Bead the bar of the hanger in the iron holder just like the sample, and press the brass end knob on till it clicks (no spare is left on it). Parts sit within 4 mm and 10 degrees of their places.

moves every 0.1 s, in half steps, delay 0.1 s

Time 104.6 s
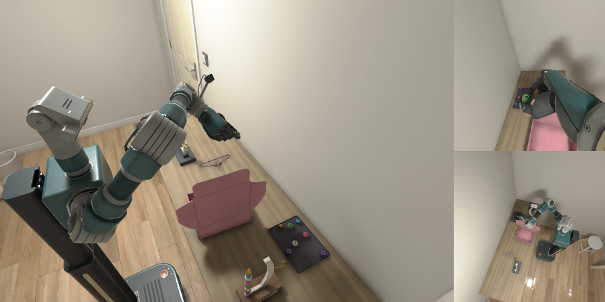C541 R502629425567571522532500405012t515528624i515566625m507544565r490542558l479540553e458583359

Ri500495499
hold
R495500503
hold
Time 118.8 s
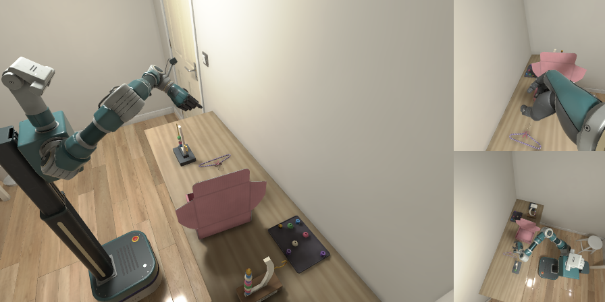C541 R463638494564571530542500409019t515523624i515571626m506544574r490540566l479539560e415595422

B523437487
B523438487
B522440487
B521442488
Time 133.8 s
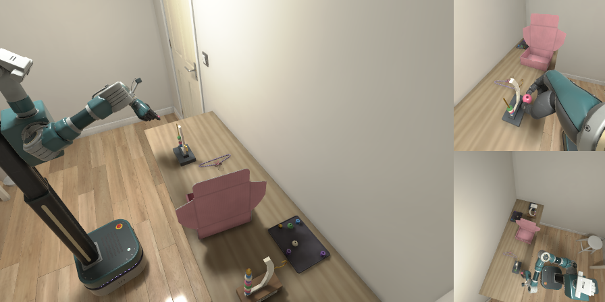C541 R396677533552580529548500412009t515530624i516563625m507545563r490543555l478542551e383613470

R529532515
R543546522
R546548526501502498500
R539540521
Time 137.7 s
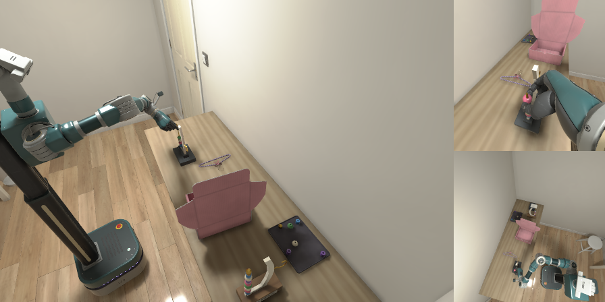C541 R418703543553580528547500412009t515530624i516563625m507545563r490543555l478542551e384630478

R496556500t502511497
R496528499e502528501
R496510499
hold
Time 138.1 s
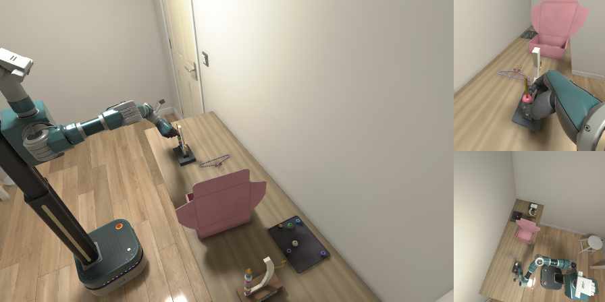C541 R417713543553580528547500412009t516530624i516563625m507545563r490543555l478542551e384638480

hold
Rt500509498i501491497
R497500501t500503499i500497499
Rt500499500i500501500
Rt500499500i500501500
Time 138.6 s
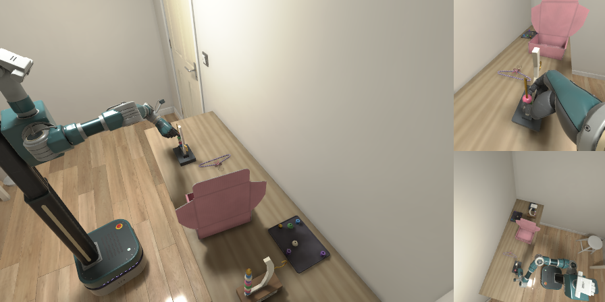C541 R417713543553580528547500412010t516529624i515564625m507545563r490543555l478542551e384639480

R496500499t500498500i500502500
Rt500498500i500502500
Rt500496500i500505500m500499502r500499501l500499501
Rm500499506r500499502l500500503
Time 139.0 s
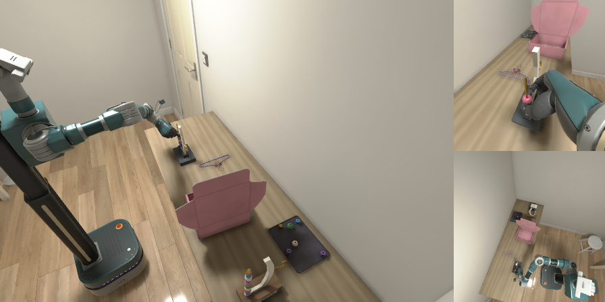C541 R417713543553580528547500412013t516527624i515566625m507545563r490543555l478542551e384639480

R483494494m500498507r500499505l501498505
R462488482t499500500i499500500m500500509r500498509l501498508
R450478475t500503500i500497500l501498506
R452472474t500508499i501492499m500500502r500499503l500500502
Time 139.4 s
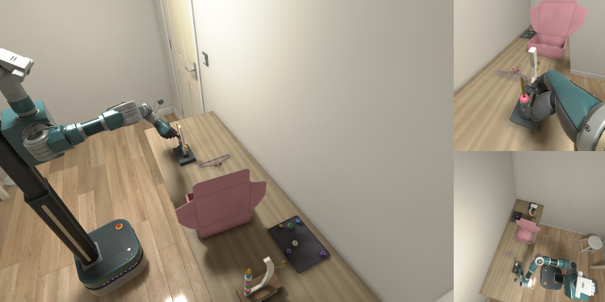C541 R414712541553580528547500412018t516524624i515570625m507543570r490541561l479540556e385638479

R466458477500500500500t500501500i500498500m500500502r500500502l500500501
R478444479
R491424479
R501410481
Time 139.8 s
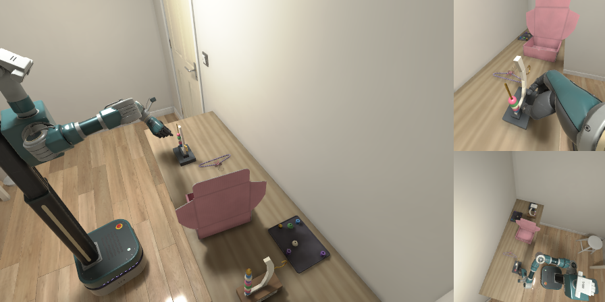C541 R407703536553580529548500412013t515527624i515567625m507543574r490540566l478539560e386629473

R510396485i500501500
R518390485
R524386488e487420467
R527386491e481420470
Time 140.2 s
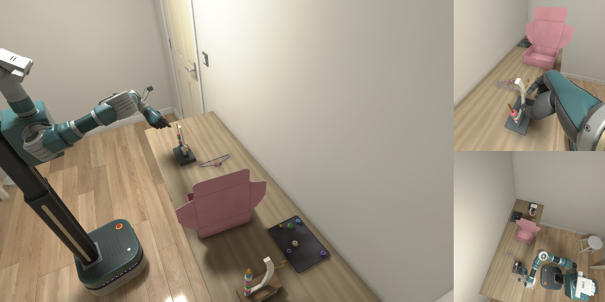C541 R409685532553580529548500412015t515526624i515568625m507543575r490540566l478539560e387620467

R529384492e481432470
R531388492
R533388491
R534388494
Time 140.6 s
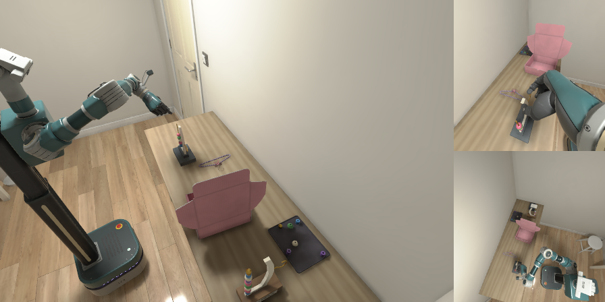C541 R416663531553580528548500412015t515526624i515568625m507543575r490540566l478539560e383606461

R530394494
R526406495e474456490
R517434496e474460497
R507466498e483476500
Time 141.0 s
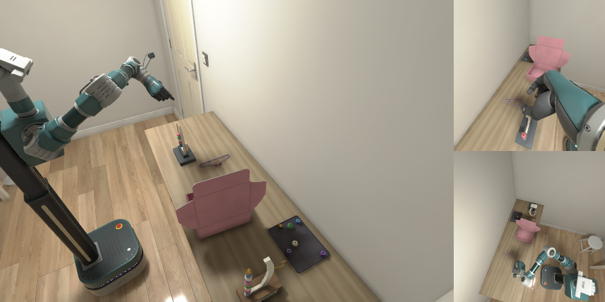C541 R423642529553580528548500412015t515526624i515568625m507544575r490540566l478539560e380598457

hold
hold
hold
hold
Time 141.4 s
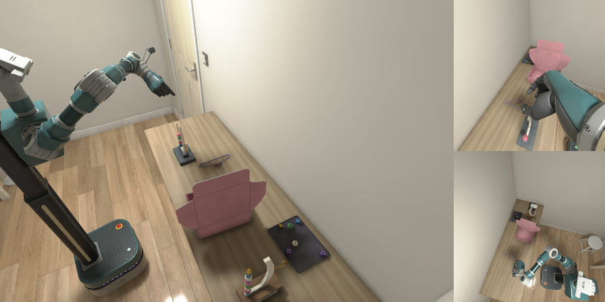C541 R424638529553580528548500412015t515526624i515568625m507544575r490540566l478539560e377595457

B501496499
B503490498
B506483496
R501500496 B509477494
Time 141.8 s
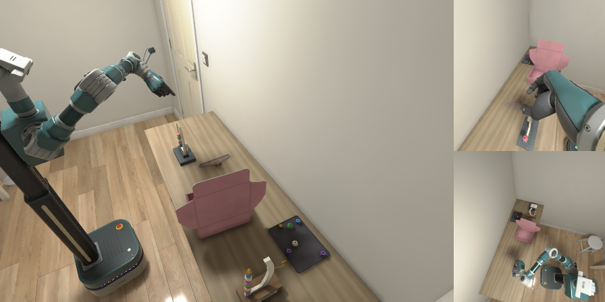C541 R425638528553580528547499412015t515526624i515568625m507544575r490540566l478539560e379595455

B511470492
B513464491
B515458490
B517454489
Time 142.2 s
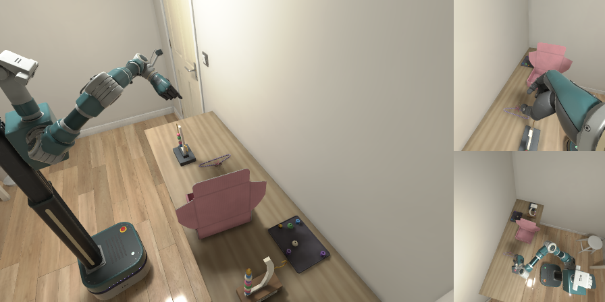C541 R436638518554580527546499411015t515526624i515568625m507544575r490540566l478539560e388595447

B518449488
B519446487
B520442486
B521440485
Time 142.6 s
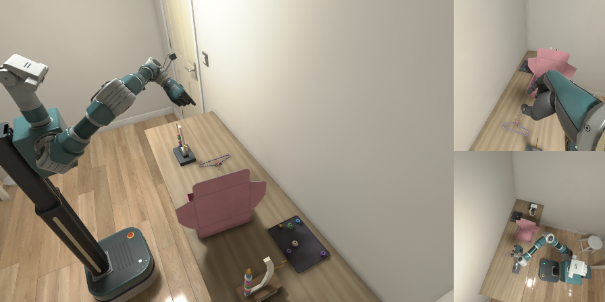C541 R455638501555580525543500410015t515526624i515568625m507544575r490540566l478539560e405595431

B521438485
B521438485
B521438485
B522438484
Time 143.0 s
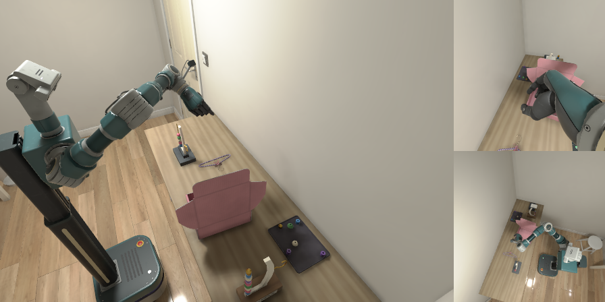C541 R478638478556580523539500408015t515526624i515568625m507544575r490540566l478539560e425595411

B521439485
B520442486
B519445487
B518449487
